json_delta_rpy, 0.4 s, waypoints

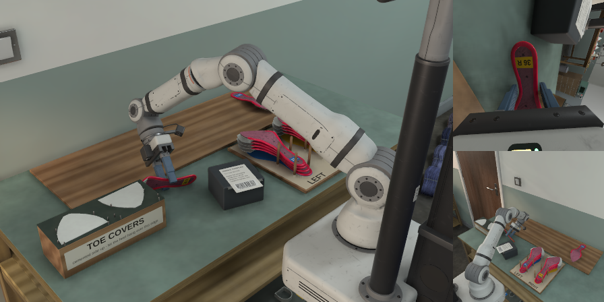R 533 245 37, -75 22 -63, -65 -2 76, 45. Base. Camera -419 921 833, 63 -59 -51, -68 -73 1

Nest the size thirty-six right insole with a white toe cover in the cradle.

{"arm": {"position": {"x": -1.1, "y": 0.8, "z": -1.0}, "rotation": {"roll": 0.0, "pitch": -0.5, "yaw": -0.3}, "grip": 0.33}, "base": {"forward": 0.5, "left": 0.0, "turn_left": 0.0}}
